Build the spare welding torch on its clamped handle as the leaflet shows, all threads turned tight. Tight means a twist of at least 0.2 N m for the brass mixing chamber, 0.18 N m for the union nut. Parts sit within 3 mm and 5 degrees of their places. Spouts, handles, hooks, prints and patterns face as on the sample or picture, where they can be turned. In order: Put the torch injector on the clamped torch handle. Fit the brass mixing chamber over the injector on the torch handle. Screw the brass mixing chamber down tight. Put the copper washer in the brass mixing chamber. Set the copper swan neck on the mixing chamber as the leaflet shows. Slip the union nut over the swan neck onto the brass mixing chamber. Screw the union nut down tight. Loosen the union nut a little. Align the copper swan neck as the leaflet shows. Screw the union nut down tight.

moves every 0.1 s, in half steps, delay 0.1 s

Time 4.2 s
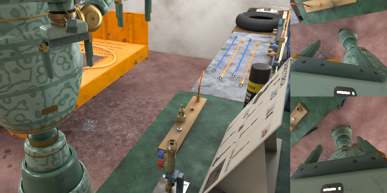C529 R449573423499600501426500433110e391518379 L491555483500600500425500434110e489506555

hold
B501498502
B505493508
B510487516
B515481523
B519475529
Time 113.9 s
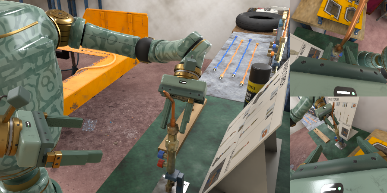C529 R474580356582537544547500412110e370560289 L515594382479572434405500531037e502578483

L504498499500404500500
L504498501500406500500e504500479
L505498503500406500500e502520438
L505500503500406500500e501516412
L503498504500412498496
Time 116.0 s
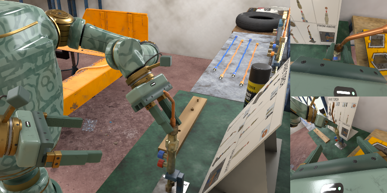C529 R474580356582537544547500412110e370560289 L517593383554570454434500425026e501579475

L497500496498568500500
hold
L499498496500504500500
hold
L499500496498502500500
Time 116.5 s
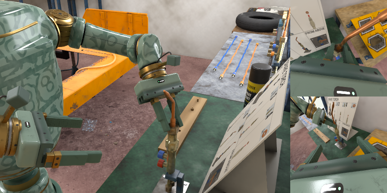C529 R474580356582537544547500412110e370560289 L516593383532571437411501455026e501580486

L497500495500530502500
L495502495500566502500
L495500497498562500500
L497500496498530500500
hold
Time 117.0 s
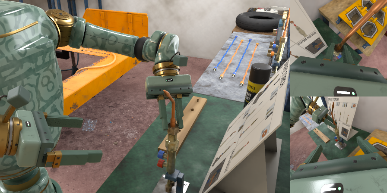C529 R474580356582537544547500412110e370560289 L516593382506571430400501492026e500580489

hold
L497500496498506500500
L495502497500542502500
L493502497498578502500
L493500497498564502500
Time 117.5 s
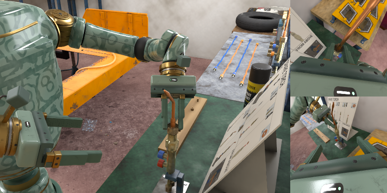C529 R474580356582537544547500412110e370560289 L515593383483571432403500524026e501579485

L495500497498524500500
L495500497498504500500
hold
L495500497498504500500
L493502497498536502500
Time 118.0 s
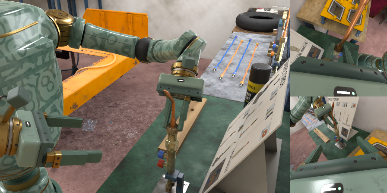C529 R474580356582537544547500412110e370560289 L515593383476571434406500535026e501578482

L489502498498574502500
L489502498498562500500
L491502498498526500500
hold
hold
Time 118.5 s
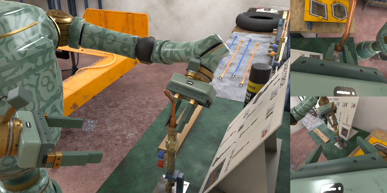C529 R474580356582537544547500412110e370560289 L515593383453571448426500567026e503574470

L491502498500518500500
L489502498498532500500
L491502498498524500500
L491502498
hold
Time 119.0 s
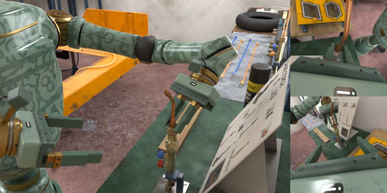C529 R474580356582537544547500412110e370560289 L515593383445571456437500578026e503572465

hold
L491502498500498500511
L493502497500488500500
L495502497500454500500
L506500499502420500500
L511498502502400500500e490534600
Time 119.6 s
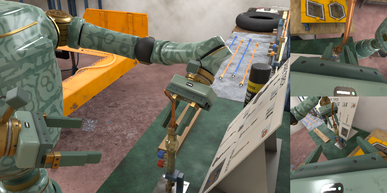C529 R473580356582537544547501412110e370560289 L514594382458571444420500560037e502577476

L508498500500390500500e489520586
L504496499498394498500e493502556
L504494499498404498500
L504498499500406500500e504496477
L504500501502404500500
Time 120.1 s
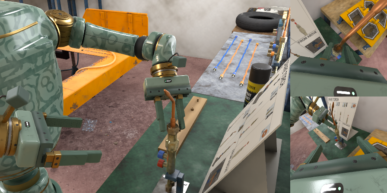C529 R474580356582537544547500412110e370560289 L516594382523571434405500468037e501578486

L505498503500404500500
L503498504500404500500
L501498504502412500496
L503496504502448498500
L502496502502482498496
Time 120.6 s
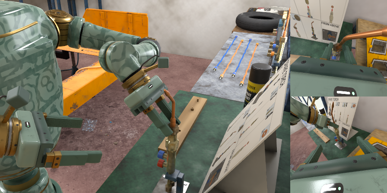C529 R474580356582537544547500412110e370560289 L517594383563571469457499410034e502574468

hold
L498498502500500500496
L498500500
L498500498500500500496
hold
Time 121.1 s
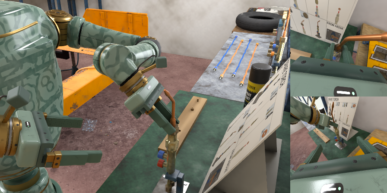C529 R474580356582537544547500412110e370560289 L517593383567570474464500407026e502573465

L498500498500510502500
L497502496500544502500
L497502495500568502500
L497500496500548500500
hold
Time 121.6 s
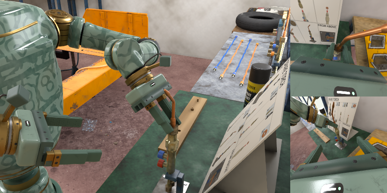C529 R474580357582537544547500412110e370560289 L517593383554570454436500424026e502576474

hold
hold
L497502495500542502500
L496502493500582502500
L497500495498568500500
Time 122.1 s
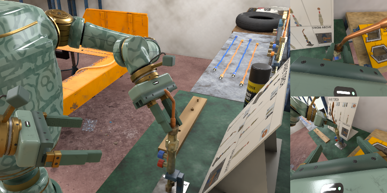C529 R473580357582537544547500412110e370560289 L516593383537571439414500449026e501578485

hold
L499500496500504500500
hold
L499500496500502500500
L497502495500530502500
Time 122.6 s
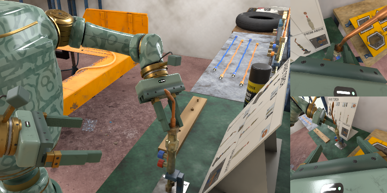C529 R474580356582537544547500412110e370560289 L516593383529571435409500459026e501578487

L495502495500566502500
L495502495498564500500
L497500496498532500500
hold
hold
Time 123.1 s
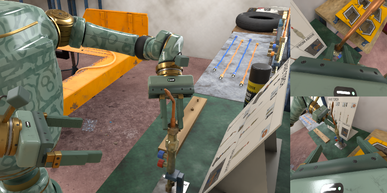C529 R474580356582537544547500412110e370560289 L516593383502571430400500497026e501578489

hold
L495502495500548502500e500516469
L491502498500588502500
L493502495496562503500
L493502495496522501500
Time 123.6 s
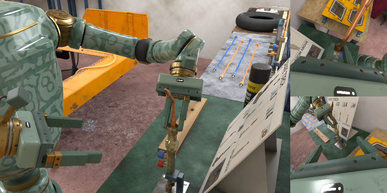C529 R474580356582537544547500412110e370560289 L515593383474571435407500536026e501579483

L495502497
hold
L495502497500506500500
L491504498500540500500
L489504498500568502500
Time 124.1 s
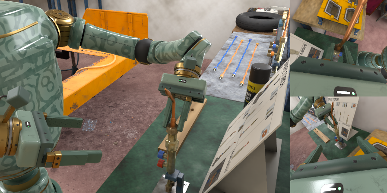C529 R474580356582537544547500412110e370560289 L515593383469571437411500545026e501579480

L489502498498550500500
L491502498498518500500
hold
hold
L491502498500518500500
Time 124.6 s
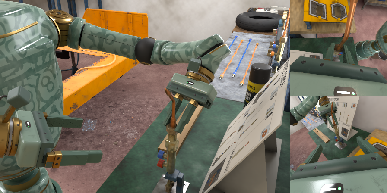C529 R474580356582537544547500412110e370560289 L515593383452571448427500568026e502575470

L489502498500532500500
L489502498498524500500
hold
hold
hold
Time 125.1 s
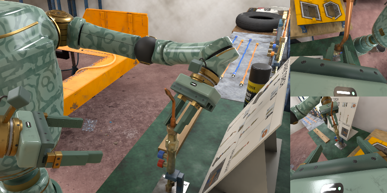C529 R474580356582537544547500412110e370560289 L515593383445571456438500579026e502572463

L489502498500522500500
L488502500500538502500
L487502498498528500500
hold
hold
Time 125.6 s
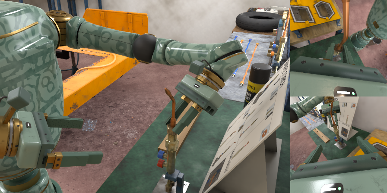C529 R474580356582537544547500412110e370560289 L515593383438571467453500588026e501568455

hold
L489502498500498502511
L489502498500488502500
L493504495500460500500
L504500497502430500500
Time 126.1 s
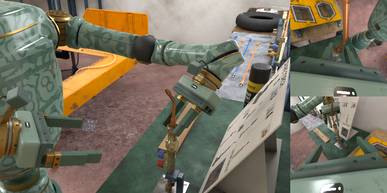C529 R473580356582537544547500412110e370560289 L514594382441571462446500584037e502569457

L508500500502406500500
L510498500500390500500
L508496498500392500500e488524590
L504496499500400500500e491508555
L504496499500404498500
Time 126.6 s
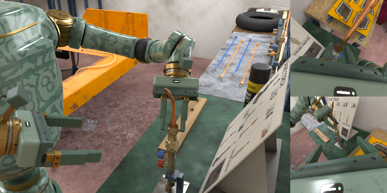C529 R473580356582537544547500412110e370560289 L515594382495572430400500507037e501580485

L504498501500404498500
L505500503500404500500e504510448
L505498503500402500500
L505498503500410500496
L502496502500444498500
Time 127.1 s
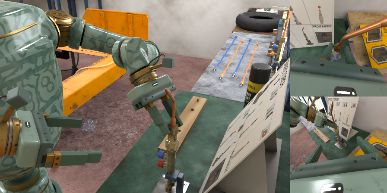C529 R474580356582537544547500412110e370560289 L517594383556571457439500421033e502579474

L500498502502480498496
L500498502
L498498500500500502496
hold
L498500498500502500496
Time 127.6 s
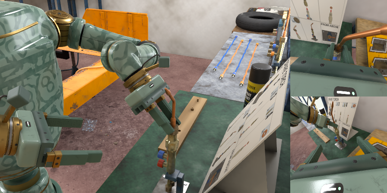C529 R474580356582537544547500412110e370560289 L517594383560571462446500416026e502578471

hold
hold
L498500498500514502500
L497500496500526502500
L497500496500520500500
